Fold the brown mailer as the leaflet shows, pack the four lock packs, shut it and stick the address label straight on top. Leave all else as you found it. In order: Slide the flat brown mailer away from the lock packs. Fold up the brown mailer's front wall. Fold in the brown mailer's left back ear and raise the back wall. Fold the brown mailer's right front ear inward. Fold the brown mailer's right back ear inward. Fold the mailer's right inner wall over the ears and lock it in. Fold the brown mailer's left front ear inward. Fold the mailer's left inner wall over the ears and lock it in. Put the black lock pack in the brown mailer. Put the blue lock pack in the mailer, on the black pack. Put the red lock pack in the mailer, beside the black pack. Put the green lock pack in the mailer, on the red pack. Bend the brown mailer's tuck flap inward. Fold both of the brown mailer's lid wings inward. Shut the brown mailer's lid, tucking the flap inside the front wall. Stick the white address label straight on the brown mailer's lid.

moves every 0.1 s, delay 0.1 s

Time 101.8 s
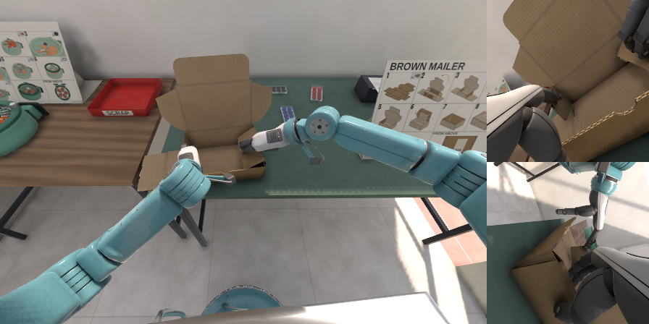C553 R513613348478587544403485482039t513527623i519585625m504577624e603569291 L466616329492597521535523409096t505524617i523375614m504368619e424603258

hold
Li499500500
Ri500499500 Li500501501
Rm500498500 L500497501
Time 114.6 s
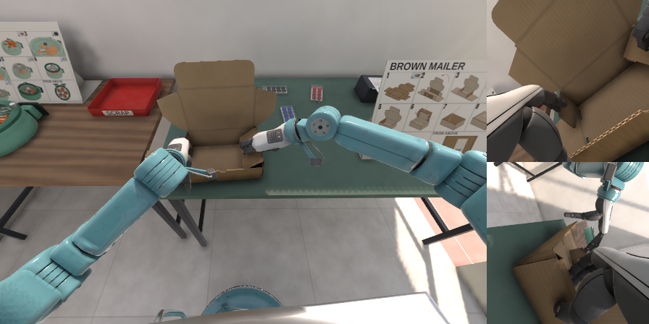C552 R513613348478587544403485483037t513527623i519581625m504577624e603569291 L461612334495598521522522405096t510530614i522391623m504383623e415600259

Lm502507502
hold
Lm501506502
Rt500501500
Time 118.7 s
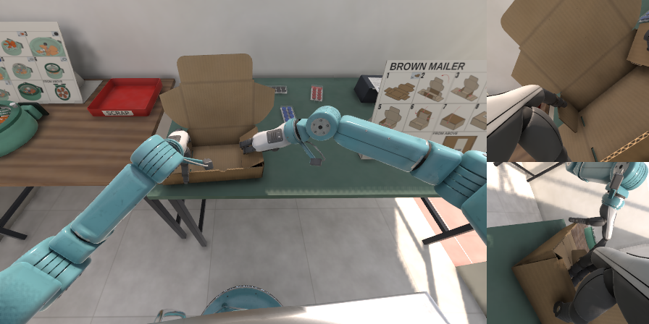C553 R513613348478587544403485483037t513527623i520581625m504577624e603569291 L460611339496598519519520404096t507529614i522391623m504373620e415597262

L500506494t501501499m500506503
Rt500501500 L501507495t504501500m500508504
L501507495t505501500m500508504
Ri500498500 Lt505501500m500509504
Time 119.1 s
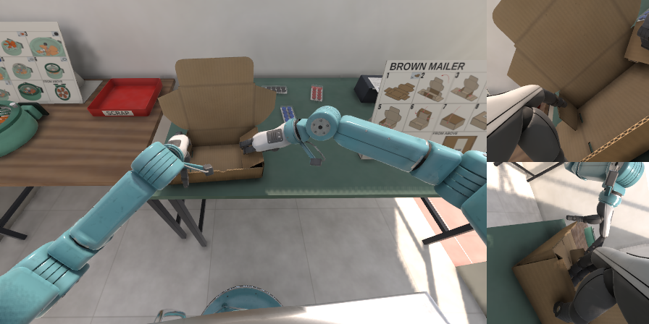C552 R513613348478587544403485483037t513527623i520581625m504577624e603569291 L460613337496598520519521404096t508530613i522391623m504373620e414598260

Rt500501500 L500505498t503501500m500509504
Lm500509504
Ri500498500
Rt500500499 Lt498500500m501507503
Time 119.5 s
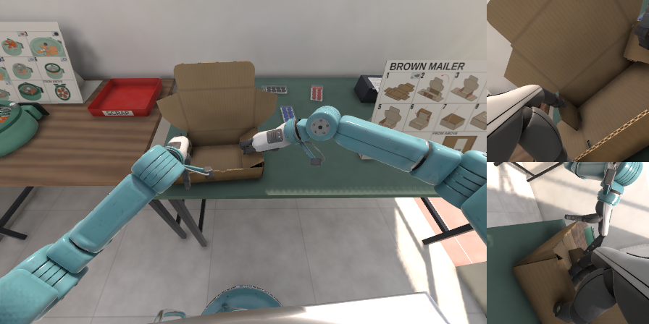C552 R513613348478587544403485483037t513527623i519580625m504577624e603569291 L460613336495598521519522404096t511531614i522391623m504376621e414599259

Lm501506503
L500505500497500499500m501505503
Lm501504502
Rt500501500 Lm501503502
Lt500499501
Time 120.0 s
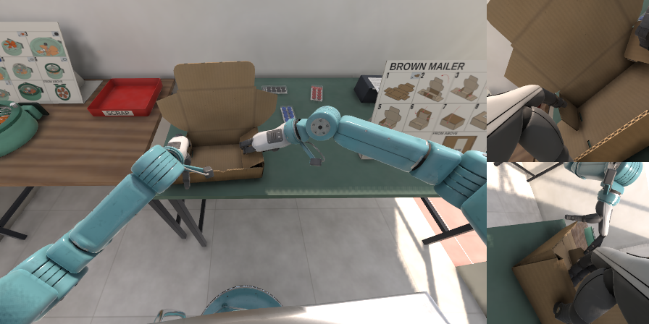C552 R513613348478587544403485482037t513526623i519580625m504577624e603569291 L460613336496598521519521404096t509530614i522391623m504375622e414599259

Lt501491505m501503501
Ri500499500 Lt502486507m501504502
Lm501504502
Rt500502500 Lt502491503
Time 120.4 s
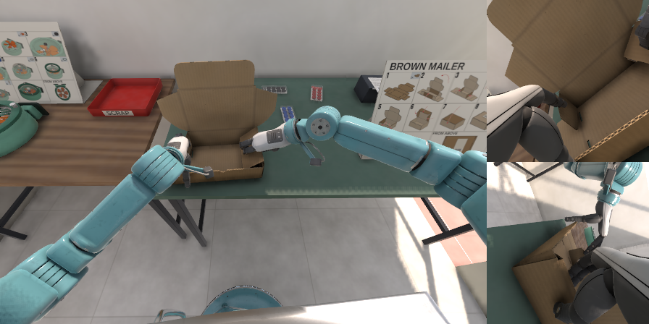C552 R513613348478587544403485482037t513526623i519580625m504577624e603569291 L460613336496598521519521404096t511519620i522391623m505373621e414599259

Lt501494502
Lt500497501
Lt499500500
Lm501504502
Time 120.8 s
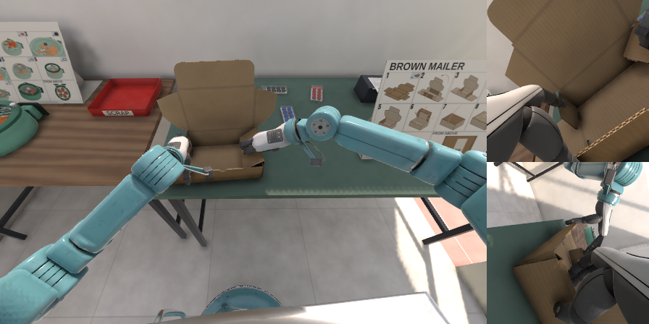C552 R513613348478587544403485482037t513527623i519580625m504577624e603569291 L460613336496598521519521404096t511514622i522391623m505373621e414599259

hold
Lt501497501m501505502
hold
Lm501504502
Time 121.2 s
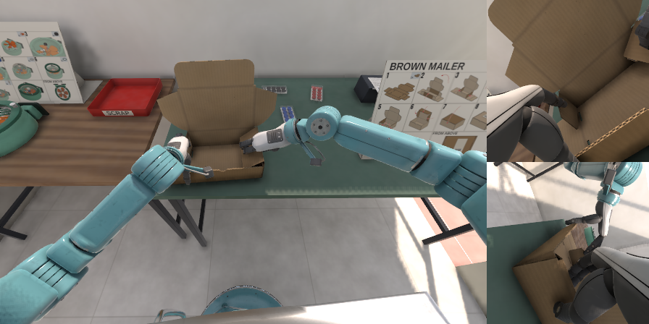C552 R513613348478587544403485483037t513527623i519580625m504577624e603569291 L460613336496598521519521404096t511513622i522391623m505373620e414599259

Ri501500500 Lt500499500
Lt499500500
Lt499497501
Lt499496501m501504502
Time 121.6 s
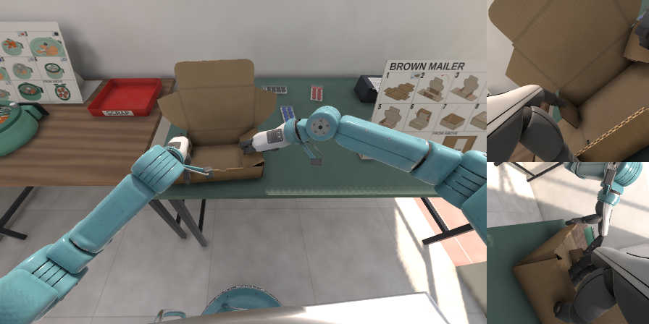C552 R513613348478587544403485483037t513527623i520581625m504577624e603569291 L460613336496598521519521404096t511512622i522391623m506372620e414599259

Ri500499500
Lt500499501
hold
Lm500503502
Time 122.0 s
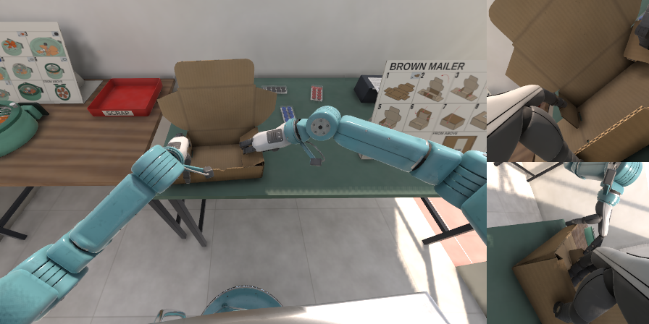C552 R513613348478587544403485483037t513527623i519581625m504577624e603569291 L460613336496598521519521404096t511510623i522391623m506372620e414599259

hold
hold
hold
hold
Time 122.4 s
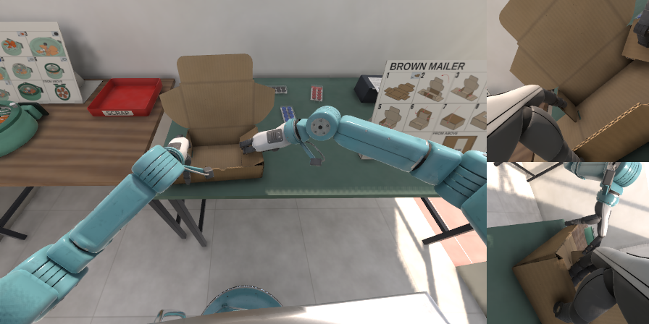C553 R513613348478587544403485482037t513527623i519581625m504577624e603569291 L460614336496598519519519404096t511510623i522391623m506374621e414599259

hold
hold
Rt500501500 L500495501501499500500
L500490501502499501500
Ri500498500 L500488501502499501500t500499500
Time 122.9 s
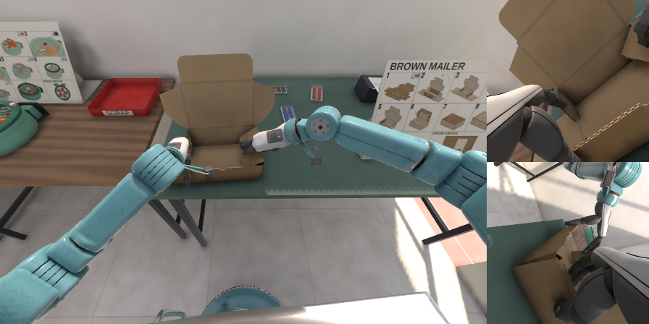C553 R513613348478587544403485482037t513527623i519581625m504577624e603569291 L460614336496598519520520404096t511510623i522391623m506375622e414599259

L500490500502499501500t500498500
L499493501502497500500
L498496502502496500500
L496497503503494501500t500500501
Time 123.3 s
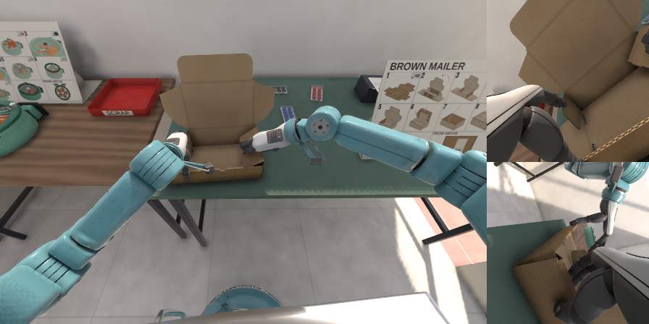C553 R513613348478587544403485482037t513527623i519581625m504577624e603569291 L460609336495597522522523405096t511508623i522391623m506375622e415598261

L497497503502494501500t500499501
hold
L499500501501499500500
hold
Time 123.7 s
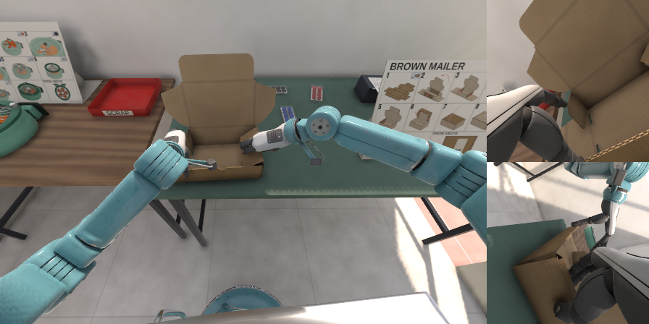C553 R513613348478587544403485483037t513527623i519581625m504577624e603569291 L459608337492597524528525407096t510508624i522391623m506375622e417599262

hold
hold
Li501496498m498510504
hold
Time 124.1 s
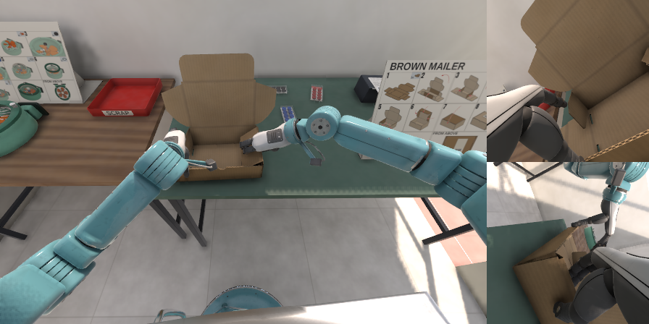C553 R513613348478587544403485483037t513527623i519581625m504577624e603569291 L458608337492596525528526408096t510508624i522391623m506377623e416599261

Ri500497499 Li501496498m498509503
Lm499505501
Lm500504500
Rt500500499 Lt500499500m500504500
Ri501498500 Lt500498500i500496498m500504500
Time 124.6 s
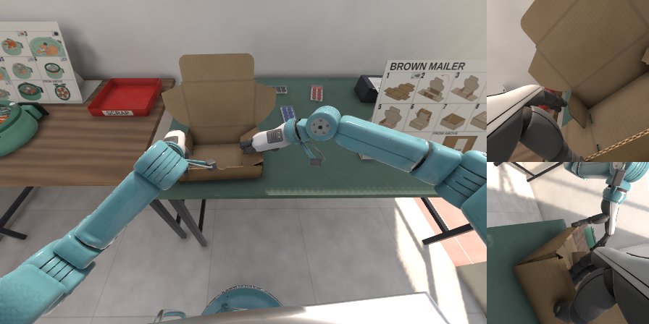C553 R513613348478587544403485483037t513527623i519581624m504577624e603569291 L458608337492597525528526408096t511507624i523390623m504389626e416599261

Ri501498501 Lm500504500
Rt500501500 Lm500504500
Lt499498500
Lt499498501
hold
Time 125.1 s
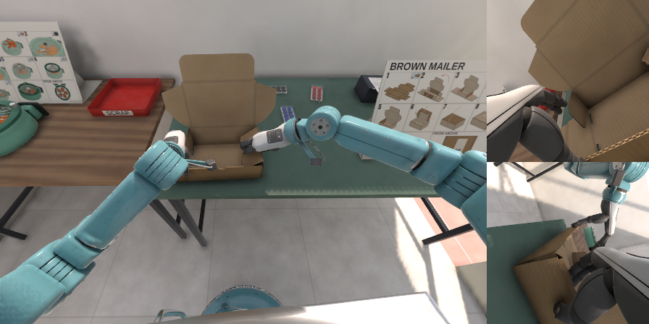C553 R513613348478587544403485482037t513526623i519580625m504577624e603569291 L458608337492597525528526408096t510506624i522390623m504394625e416599261

Rt500502500
Lt497512496i499500500m500497499
Lt497518493
Lt498518493
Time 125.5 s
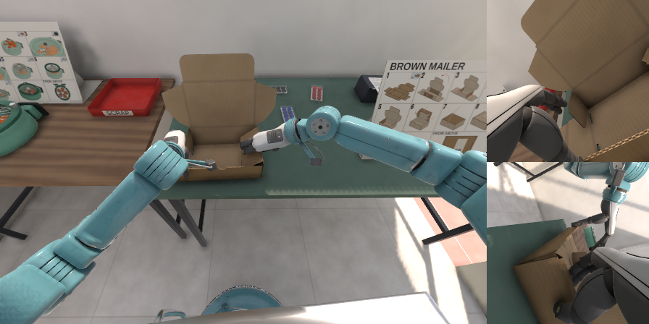C553 R513613348478587544403485483037t513527623i519580625m504577624e603569291 L458608337492597525528526408096t507515621i522391623m504391625e416599261

Lt500511495m500499500
Lt501507497
Lt501507497
Lt501507496
Lt500506497
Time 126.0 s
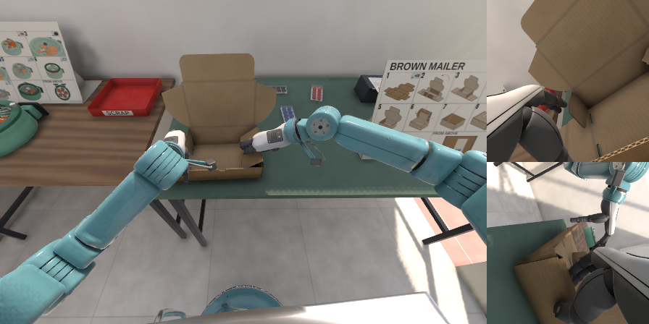C553 R513613348478587544403485483037t513527623i519580625m504577624e603569291 L458608337492597525528526408096t508522618i521391623m504390625e416599261

Ri500499499 Lt500506496
hold
hold
L501500507500504500500
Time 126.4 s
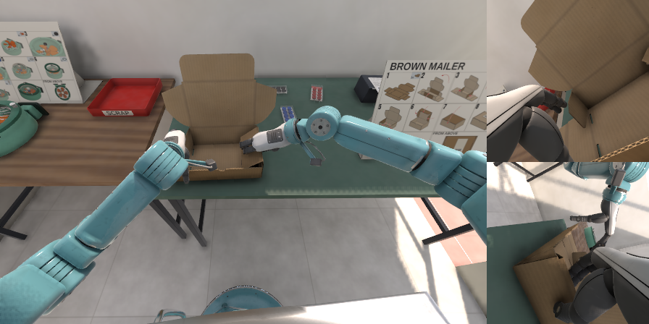C553 R513613348478587544403485483037t513527623i519581625m504577624e603569291 L458608337492597525528526408096t508530614i521391623m504390625e416599261

L501500513501508501500
L500501515502511500500
Ri500498501 L499502513501512500500e484492500
L499505508500508500500
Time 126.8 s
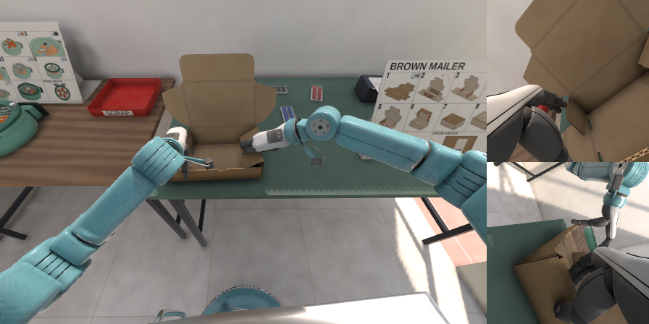C553 R513613348478587544403485483037t513527623i519581625m504577624e603569291 L459608341494596527519527406096t509530613i521391623m504390625e414597262

L500507504t497498501
L503508500501495500500t497497502
L506509499502489500500t498495503
Ri501498500 L509508499503485500500t498495502
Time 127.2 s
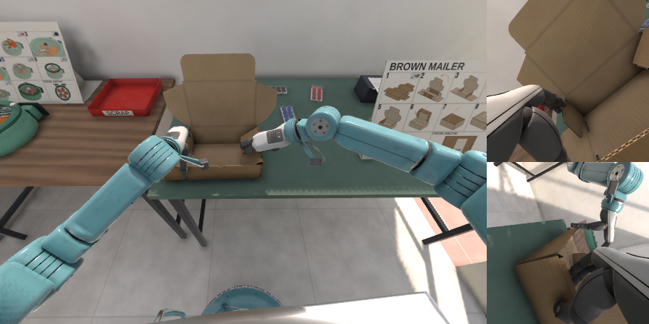C553 R513613348478587544403485483037t513527623i519581626m504577624e603569291 L459611344495596528517528406096t506528615i521391623m504389624e415597262

L509509499502484501500t497500499m501503502
L509509500501483501500t498504497m501506503
R500501501 L509509501501482501500t501503499
R500501504501500500500 L509509503500483500500t506503499m500510502
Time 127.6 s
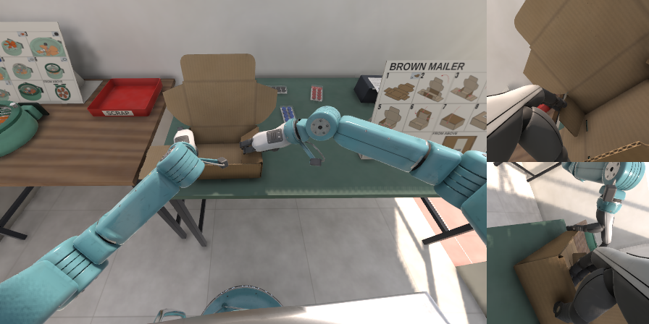C552 R513613348478587544403485483037t513527623i519581626m504577624e603569291 L462612344488595530535532412096t502527614i521391623m504385624e423600263

R499501508502501499500 L508508504499484500500t509504499m500510502
R499501510503501499500 L505505503499489500500
R498501510503501499500 Lt501500500m499502500
R499500511503501499500 Lt496498501m500501500
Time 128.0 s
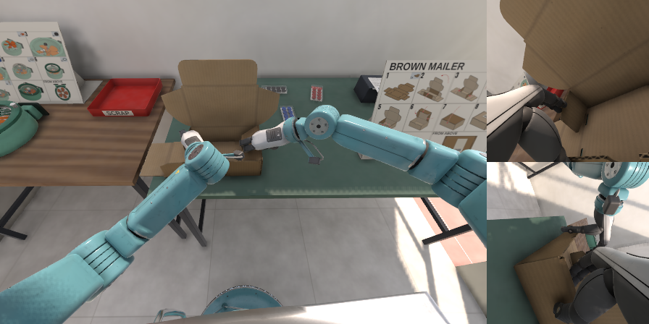C553 R513613351480586547402486483037t512527623i520580626m504577624e602569292 L465615345481594528552534422096t510531613i521391623m504393626e434601266

R499500511503501499500i500499499 L500501500499500499500m500498499
R500500510504501499500 L500500500t499499500m500499500
R500501510504501499500t501502500 Lt501502499m500499500
Ri500499500 Lt502502499
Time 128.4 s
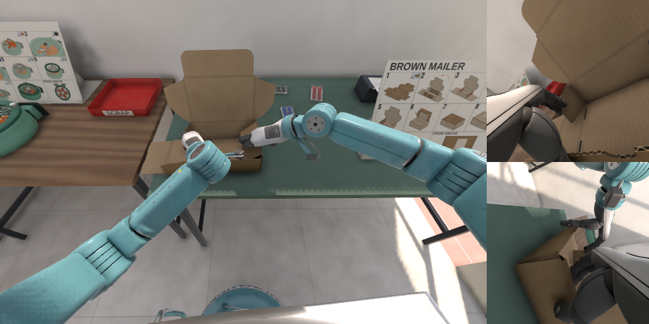C553 R512613355481584551402488484037t512527623i520580625m504577624e601569293 L465615345482595527553533421096t506528615i521391623m504391625e434601266

R499500502
hold
Lt502502499
Lt503502499
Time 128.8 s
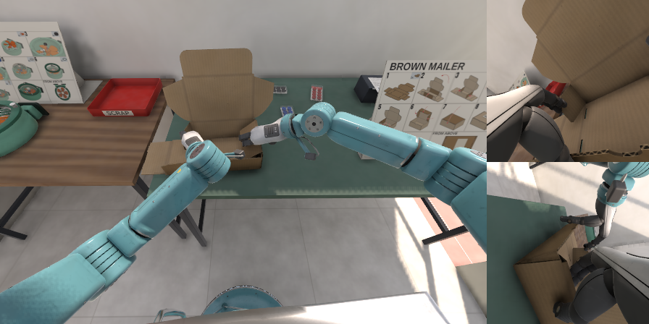C553 R512613356482583552402489484037t513527623i520581625m504577624e600570293 L465615345482595527553533421096t508530614i521391623m504391625e434601266

Ri499499501 Lt503502499
Lt503501500
Rt500502499 Lt504499501
Ri500499500
L500499500499500500500t500499500
L500495500496502498500t498500500
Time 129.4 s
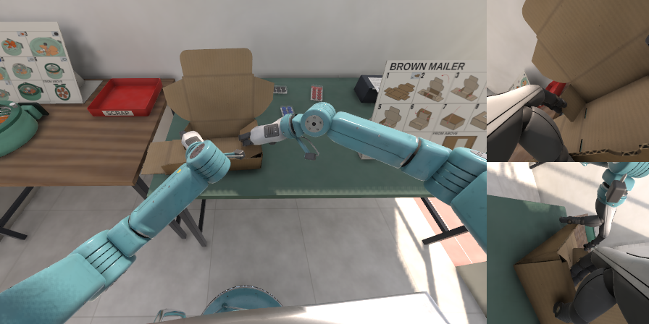C553 R512613356482583552402489484037t513527623i519581626m504577624e600570293 L465615345482595527553532421096t513531614i521391623m504391625e434600266

L500491501492504495500e496494508
Ri501499500 L499488501490505494500
L499488501490506494500t498500500
L499487501490506494500t499500500
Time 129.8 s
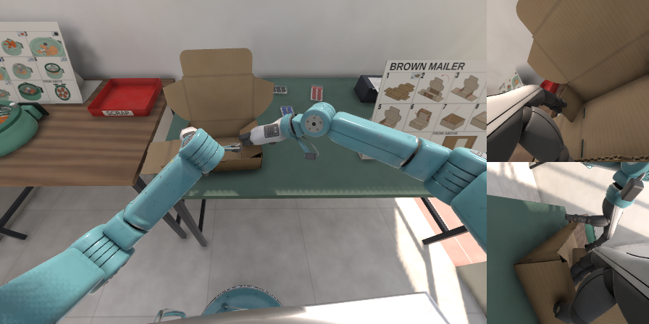C553 R512613356482583552402489484037t513527623i519581626m504577624e600570293 L465611344489598517550520415096t511530614i521391623m504391625e433598270

L499488502490505494500
L499492502494503496500
Rt499502500i500499499
Rt499503500
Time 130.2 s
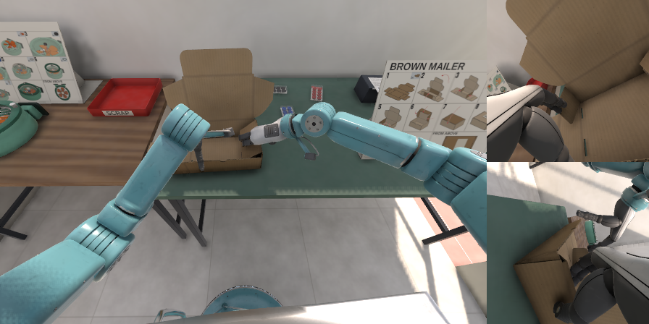C553 R512613356482583552402488484037t513527623i519581625m504577624e600570293 L465607345497600506545507411096t510529615i521391623m504391625e433596272

L500500500500500500500
hold
Li502496498m500490497
hold
Lm500490497
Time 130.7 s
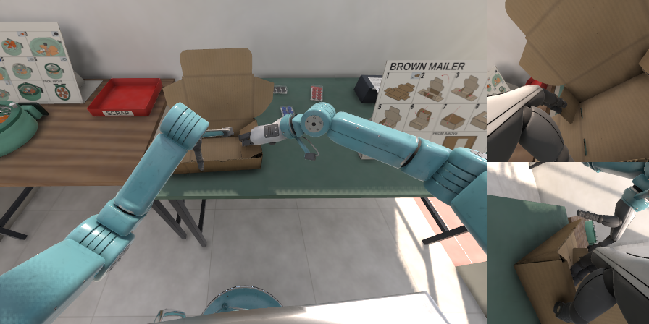C553 R512613356482583552402489484037t512527623i519581625m504577624e600570293 L465607345497600506545507411096t510529615i522391623m504388625e433596273

Ri501498501 Li501496498m500490496
Rt500502500 Lm500490496
Lm500490495
Rt500501499 Lm500491495
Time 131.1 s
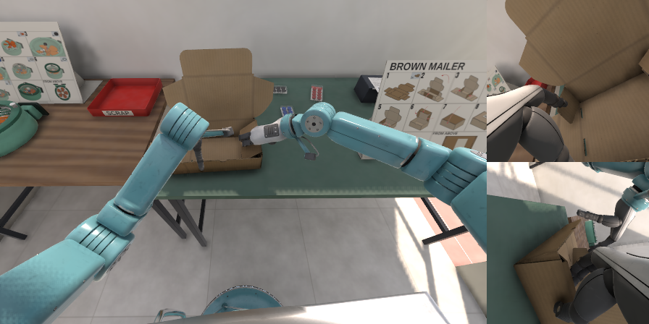C553 R512613356482583552402489484037t512527623i520581625m504577624e600570293 L465607345497600506545507411096t510529615i523391623m504374620e433596273

Ri500498500 Lm500491495
hold
Lm501495497
Ri500498500 Lm501496498
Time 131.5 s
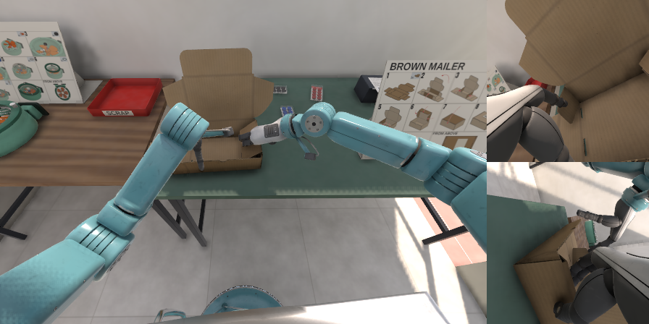C553 R512613356482583552402488484037t512527623i519581626m504577624e600570293 L465607345497600506545507411096t510529615i523391623m504363614e434596272

hold
Lm500497498
Li499496498m500497498
Li500496498
Ri500498499 Lm500498499
Rt500502500 Lm500498499
Lm500498499
Lm500498498
Lm500498498
hold
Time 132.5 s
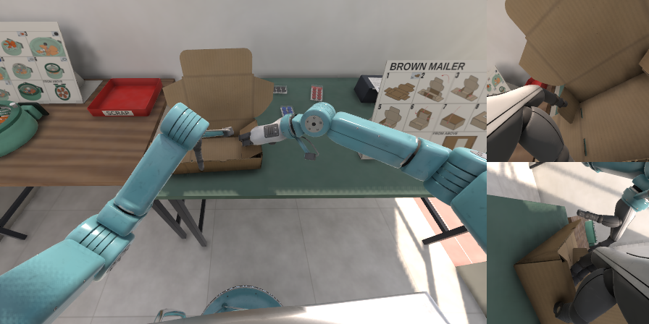C553 R512613356482583552402489484037t512527623i519581625m504577624e600570293 L465607345497600506545507411096t510529615i523391623m505353607e434596272

hold
Ri500498501
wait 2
Lt500502499i501495498
Ri501497500 Lt501503498i500490495m500502501
Lt501505495i499486491m500507502
Lt502507493i498485487m500512501
